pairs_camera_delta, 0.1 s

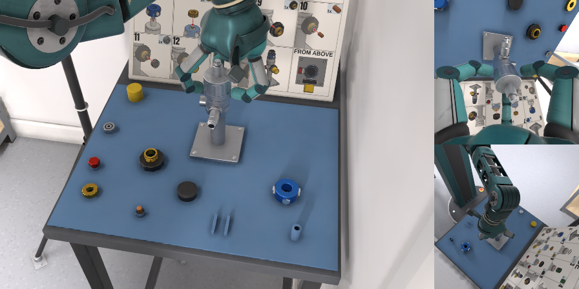R -1 -95 728, -21 56 80, -84 -52 14, 51, tips 0 -34 138, 30 17 139, -29 17 138. Base. Camera 613, -1 -67 -74

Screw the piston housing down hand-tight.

position x=-1 y=+1 z=-1 rotation rx=+0.0 ry=-17.0 rz=-18.9 grip=+1 thumb thumb_x=+0 thumb_y=+0 thumb_z=-1 index index_x=+0 index_y=+0 index_z=+0 middle middle_x=+0 middle_y=+0 middle_z=+0 | base forward=+0 left=+0 turn_left=+0.0
